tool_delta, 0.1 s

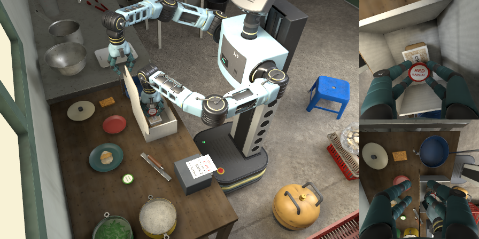R -243 766 935, 0 100 0, 91 0 41, 30, tips 19 -23 131, 19 23 131, -19 23 131, -19 -23 131. L -121 935 836, 0 100 0, -99 0 -15, 27, tips 19 22 131, 19 -22 131, -19 -21 131, -19 21 131. Base. Camera 1012, 0 77 64, 100 0 0

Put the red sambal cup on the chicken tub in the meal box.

R500500500500500500499t500500500i500500500m500500500r500500500 L500500508500500500486t500497499i500505499m500505499r500494498 B500500500
